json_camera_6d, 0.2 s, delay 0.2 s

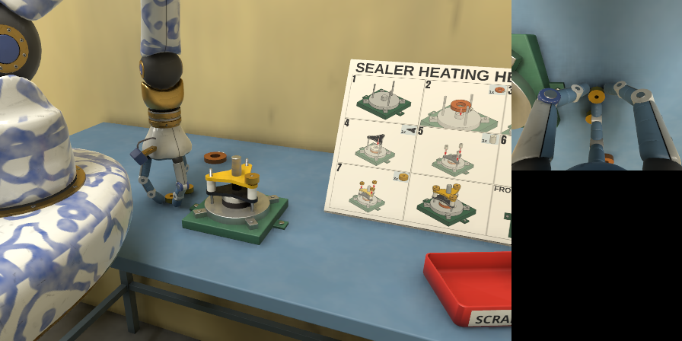R -168 50 876, 0 92 39, -62 -31 73, 27, tips 0 -21 146, 18 11 146, -19 11 146. Base. Camera 404, 0 -92 -39
{"arm": {"position": [-0.168, 0.050, 0.876], "rotation": [-0.787, 0.236, -0.569, -0.616, -0.307, 0.725], "gripper": 0.027, "thumb": [0.000, -0.021, 0.146], "index": [0.018, 0.011, 0.146], "middle": [-0.019, 0.011, 0.146]}, "base": [0.000, 0.000, 0.000]}

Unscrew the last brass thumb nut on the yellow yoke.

{"arm": {"position": [-0.156, -0.001, 0.847], "rotation": [-0.817, 0.222, -0.532, -0.577, -0.318, 0.753], "gripper": 0.027, "thumb": [0.000, -0.022, 0.146], "index": [0.018, 0.011, 0.146], "middle": [-0.019, 0.011, 0.146]}, "base": [0.000, 0.000, 0.000]}
